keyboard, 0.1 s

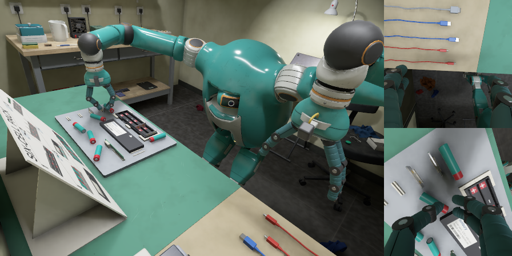R -306 437 818, 9 100 3, 95 -10 29, 14, tips 0 -16 146, 12 15 146, -12 15 146. L 240 287 347, 0 100 0, -69 0 72, 126, tips 0 75 145, 12 -74 147, -12 -74 147. Base. Camera 1324, 5 52 85, 99 -10 0

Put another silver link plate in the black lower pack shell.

R> a15 w6 q6 x1
